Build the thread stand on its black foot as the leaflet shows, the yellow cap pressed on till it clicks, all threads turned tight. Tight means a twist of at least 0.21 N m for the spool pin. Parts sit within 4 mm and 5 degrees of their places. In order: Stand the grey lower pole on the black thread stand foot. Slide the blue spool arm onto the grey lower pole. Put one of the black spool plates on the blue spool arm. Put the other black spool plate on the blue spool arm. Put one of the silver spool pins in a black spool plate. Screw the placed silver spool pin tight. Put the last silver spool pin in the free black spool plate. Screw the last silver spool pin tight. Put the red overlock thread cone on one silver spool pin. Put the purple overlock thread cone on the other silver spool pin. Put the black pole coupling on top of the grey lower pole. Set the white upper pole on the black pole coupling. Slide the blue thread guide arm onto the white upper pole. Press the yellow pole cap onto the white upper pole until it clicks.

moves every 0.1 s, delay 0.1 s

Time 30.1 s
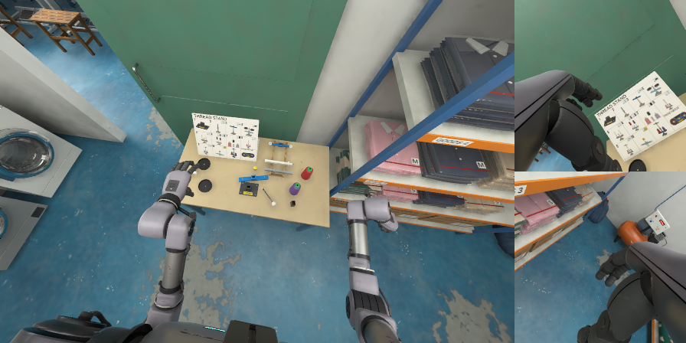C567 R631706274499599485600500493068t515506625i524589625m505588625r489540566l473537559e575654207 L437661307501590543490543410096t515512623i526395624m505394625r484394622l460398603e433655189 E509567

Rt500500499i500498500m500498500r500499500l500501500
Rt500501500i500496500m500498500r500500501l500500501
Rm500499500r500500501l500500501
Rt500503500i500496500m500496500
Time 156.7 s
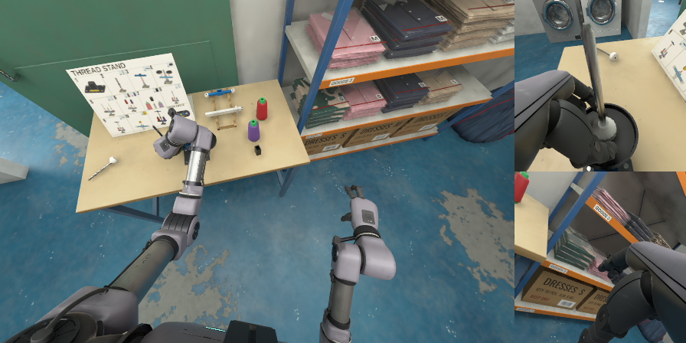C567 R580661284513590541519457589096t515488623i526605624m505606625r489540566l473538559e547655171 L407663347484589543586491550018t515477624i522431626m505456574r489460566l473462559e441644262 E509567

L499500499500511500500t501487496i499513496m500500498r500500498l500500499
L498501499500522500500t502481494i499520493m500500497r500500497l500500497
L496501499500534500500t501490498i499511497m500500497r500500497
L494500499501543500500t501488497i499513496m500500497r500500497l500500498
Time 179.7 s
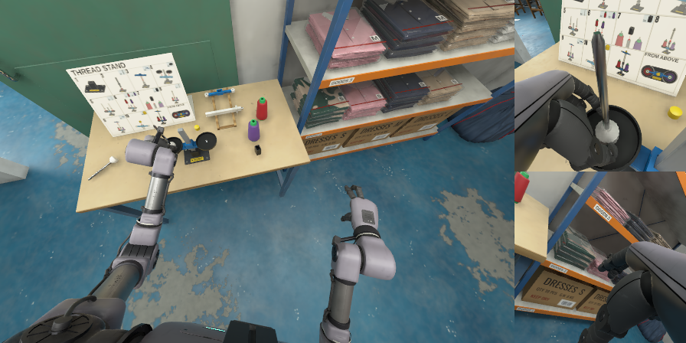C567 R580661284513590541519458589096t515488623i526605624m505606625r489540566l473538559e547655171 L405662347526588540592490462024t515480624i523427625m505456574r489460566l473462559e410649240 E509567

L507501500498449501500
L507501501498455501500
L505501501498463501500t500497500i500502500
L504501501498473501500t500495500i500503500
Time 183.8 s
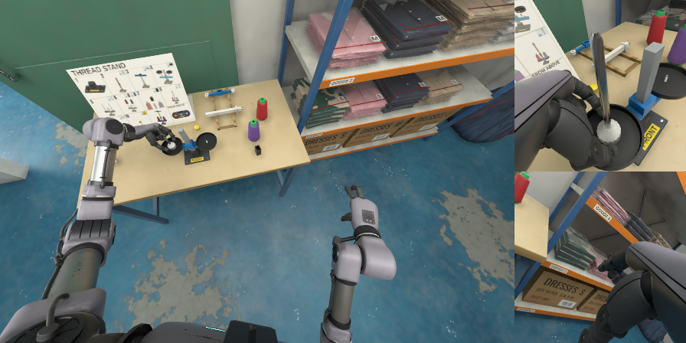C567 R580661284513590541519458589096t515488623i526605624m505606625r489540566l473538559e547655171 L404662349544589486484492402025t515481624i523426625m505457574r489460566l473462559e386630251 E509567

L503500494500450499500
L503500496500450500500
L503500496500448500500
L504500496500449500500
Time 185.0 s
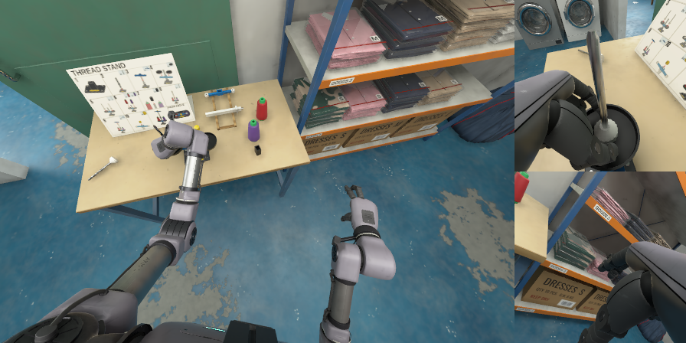C567 R580661284513590541519457589096t515488623i526605624m505606625r489540566l473538559e547655171 L407662347491589545593491536021t516479624i523429625m505456574r489460566l473462559e438647258 E509567

Lt500499499i500502499
L500501499499501500500t502484495i499517494m500500498r500499498l500500499
Lt504469488i497530486m500500497r500500497l500500497
L500500500500501500500t505462483i497536482m500500497r500500497
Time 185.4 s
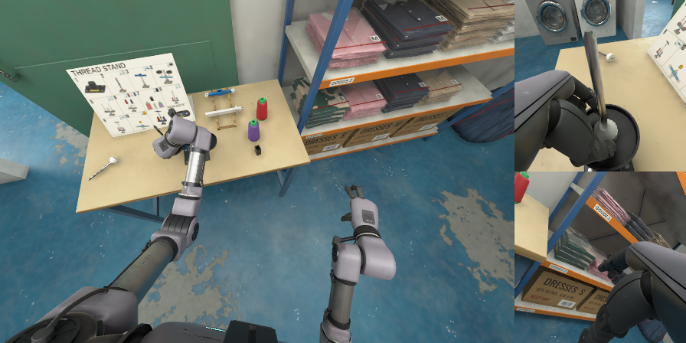C567 R580661284513590541519457589096t515488623i526605624m505606625r489540566l473538559e547655171 L407662347487589544590492543014t515474624i522433625m505456574r489460566l473462559e440645260 E509567

Lm500500497r500500497l500500498
L500500500t508462483i497537481m500500497r500500497l500500498
Li497537480m500500497r500500497l500500498
L500500500500502500500i497538480m500500497r500500497l500500498
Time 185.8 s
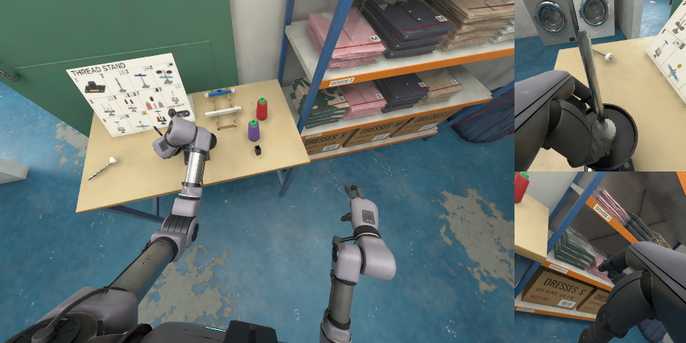C567 R580661284513590541519457589096t515488623i526605624m505606625r489540566l473538559e547655171 L407662347488589544590492542011t511471623i522434625m505456570r489460562l473462556e440645260 E509567

L499500500500507500500
L498500499500513500500t510463483m500500497r500499497l500499498
L498500499500517500500
L498500499501518500500t511463483m500500497l500499498
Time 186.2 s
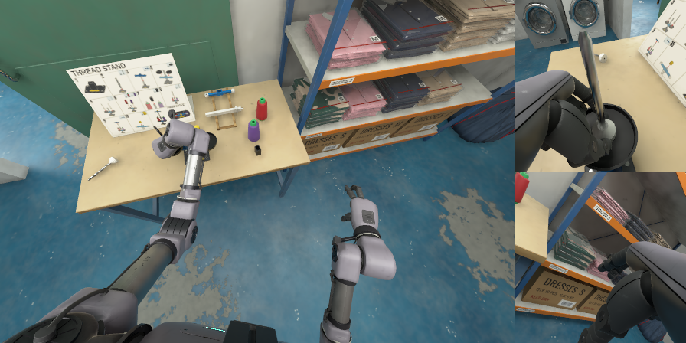C566 R580661284513590541519457589096t515488623i526605624m505606625r489540566l473538559e547655171 L407662347493589545594491533011t511471623i522434625m505456566r488459558l473462553e438647257 E509567

L497500499501518500500m500499498r500499499
L497500499500518501500
L497500500500518501500m500499499r500498499l500499499
L497500500501518500500
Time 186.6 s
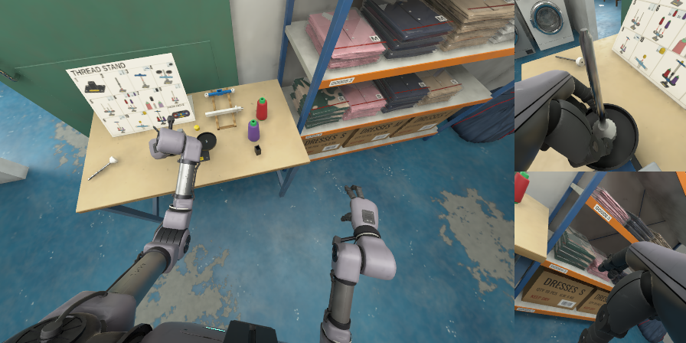C567 R580661284513590541519457589096t515488623i526605624m505606625r489540566l473538559e547655171 L406663347505589546600492505012t513471623i522434625m505455563r488458556l472461551e432650251 E509567

L497500500501519500500
L497499500500519500500
L497499501500519500500
L497499501501518500500
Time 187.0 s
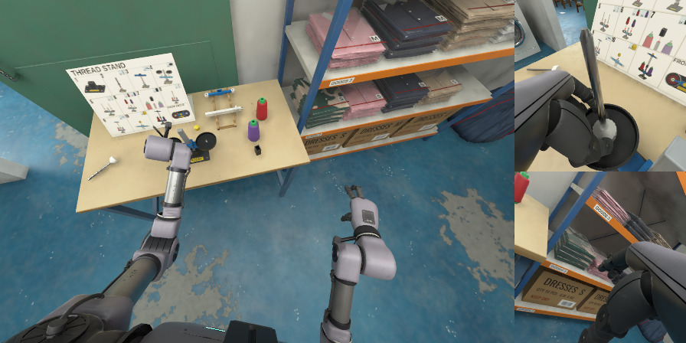C567 R580661284513590541519457589096t515488623i526605624m505606625r489540566l473538559e547655171 L406663347517589543597492477012t513472623i522434625m505455563r488457555l472460551e423651245 E509567

L497499501501518500500
L497500501500518500500
L497499501500519499500
L497499501500519499500
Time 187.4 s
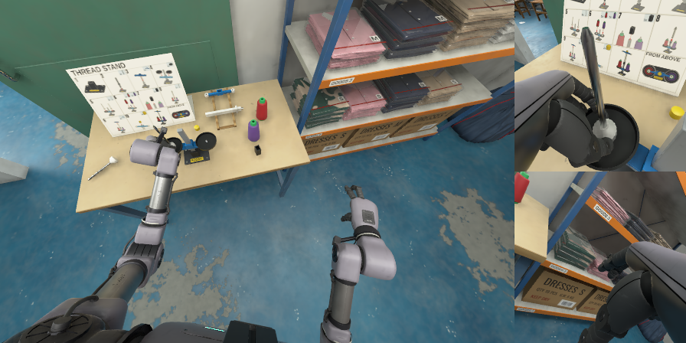C567 R580661284513590541519457589096t515488623i526605624m505606625r489540566l473538559e547655171 L406663347528589537587492452012t513472623i522434625m505455563r488457555l472460551e412650241 E509567

L497499501501519500500t510462483
L497499502501518500500
L497499502500518500500
L497499502500518500500
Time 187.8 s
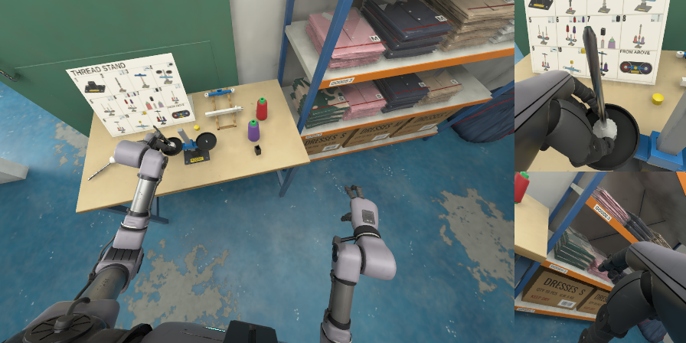C567 R580661284513590541519457589096t515488623i526605624m505606625r489540566l473538559e547655171 L405663347538588528570493429013t515472624i522434625m505455563r488457555l472460551e399645238 E509567

L498499502500518499500
L498499502500518499500
L498499502500518500500
L498499502500519500500
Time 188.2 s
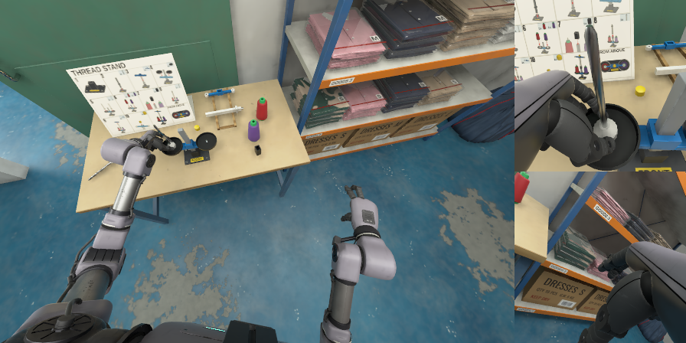C567 R580661284513590541519457589096t515488623i526605624m505606625r489540566l473538559e547655171 L405663347544588517548493413013t516472624i522434625m505455563r488457555l472460551e390640238 E509567

L498499503500519499500
L498499503500518499500
L499499502500519500500
L499500502500519500500
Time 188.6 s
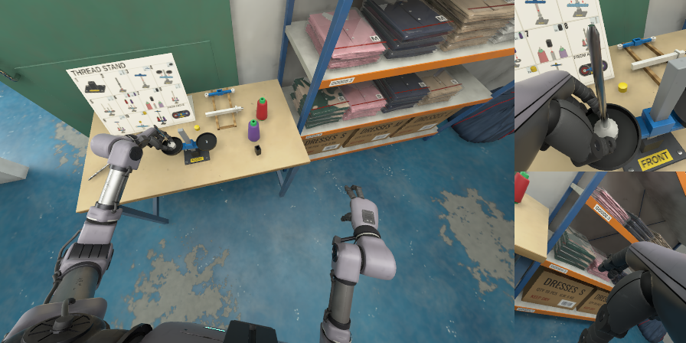C567 R580661284513590541519457589096t515488623i526605624m505606625r489540566l473538559e547655171 L405663348547588504522493403013t517473624i522434625m505455563r488457555l472460551e385634241 E509567

L499499502500518499500
L500499502500518500500
L500500502500519500500t504461482
L500500502499519500500
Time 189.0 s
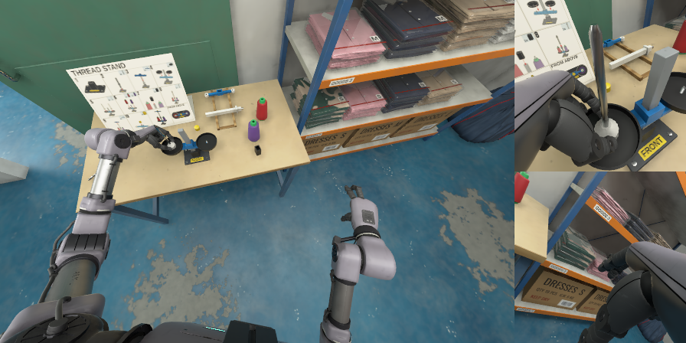C567 R580661284513590541519457589096t515488623i526605624m505606625r489540566l473538559e547655171 L405663348546588492494494400014t518473624i522434625m505455563r488457555l472460551e385631247 E509567

L500499502499517500500
L500499501500514500500
L500500500
L500500499499503501500
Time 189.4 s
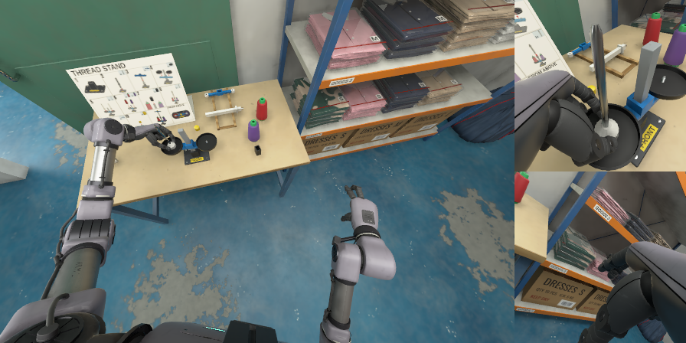C567 R580661284513590541519457589096t515488623i526605624m505606625r489540566l473538559e547655171 L405663349543588481470494405014t519473624i522434625m505455563r488457555l472460551e388628255 E509567

hold
Lt502461482
L500500499500502500500
L500500499500504500500
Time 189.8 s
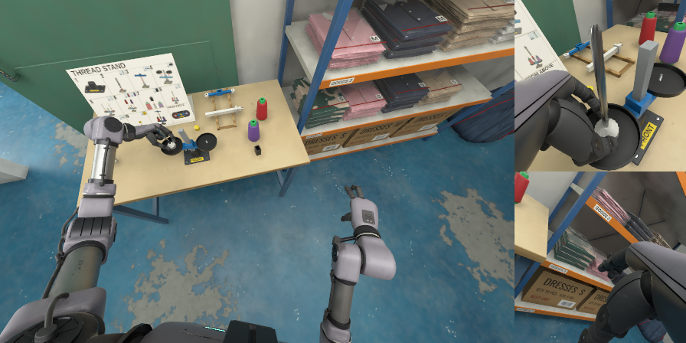C566 R580661284513590541519457589096t515488623i526605624m505606625r489540566l473538559e547655171 L405663349542588480469494405014t519473624i522434625m505455563r488457555l472460551e388628256 E509567

L500499500499506500500
L500500500499508500500
L500500500499507500500t501461482i497537481
hold
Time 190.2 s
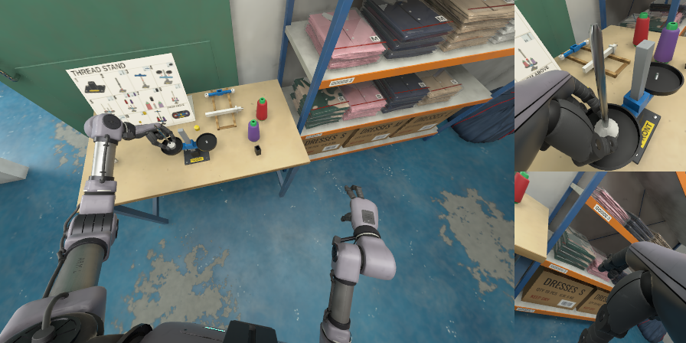C566 R580661284513590541519457589096t515488623i526605624m505606625r489540566l473538559e547655171 L405663349541588478462494408014t518473624i522434625m505455563r488457555l472460551e390627259 E509567

hold
L500500499500502500500
hold
hold
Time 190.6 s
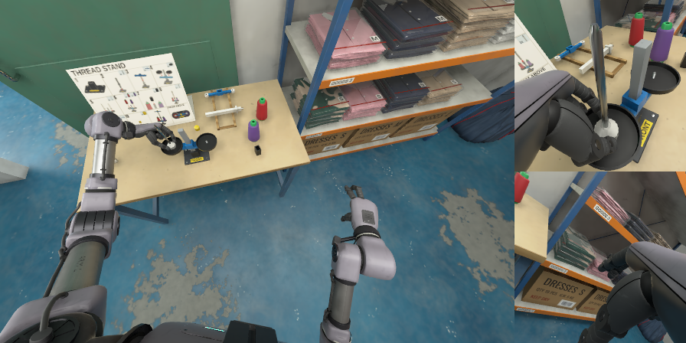C567 R580661284513590541519457589096t515488623i526605624m505606625r489540566l473538559e547655171 L405663349541588476460494409014t518473624i522434625m505455563r488457555l472460551e390627260 E509567

L500500496500497501500
L500500494500493501500
L500500493499491500500
L500500493499492499500t501470488i498529488
